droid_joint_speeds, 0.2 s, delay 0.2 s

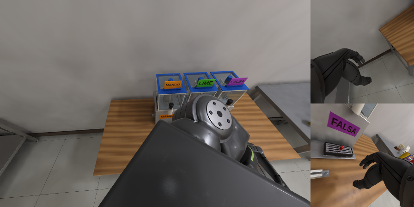R joints -67 -15 59 96 40 -17 30, -189 -508 100, 6 -10 -99, -13 -99 9, 45, tips 13 10 105, 20 68 106, 5 68 105, -9 34 55, -18 33 50. L joints 72 67 -74 107 84 -55 -1, 525 248 358, 0 0 -100, -76 64 0, 45, tips 13 -11 105, 20 -68 105, 5 -68 105, -8 -34 55, -18 -32 50. Torso joints 832. Base. Head -57 52. Camera 93 -64 770, 33 -52 -79, -84 -54 0

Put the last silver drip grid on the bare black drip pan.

[0.00, 0.00, 0.00, 0.00, 0.00, 0.00, 0.00, 0.44, 0.000, 0.000, 0.000, 0.000, 0.000, 0.000, 0.000, 0.000, 0.000, 0.000, 0.000, 0.000, 0.000, 0.000, 0.000, 0.00, 0.01, 0.00, 0.00, 0.00, 0.00, 0.00, 0.44, 0.000, 0.000, 0.000, 0.000, 0.000, 0.000, 0.000, 0.000, 0.000, 0.000, 0.000, 0.000, 0.000, 0.000, 0.000, 0.000, -0.090, 0.088, -0.56, 0.00, 0.00]
